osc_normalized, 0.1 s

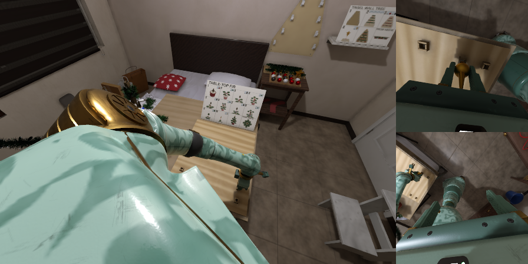R 338 -236 649, 0 0 -100, 0 -100 0, 110. L 412 190 67, 1 -1 -100, -81 -59 0, 32. Base. Head 56 49. Camera 60 65 820, 37 55 -75, 83 -56 0

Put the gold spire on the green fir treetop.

[0.000, 0.000, 0.000, 0.000, 0.000, 0.000, -1.00, -0.022, 0.039, 0.121, 0.000, 0.000, 0.000, 0.99, 0.000, 0.000, 0.000, 0.000, 0.000]
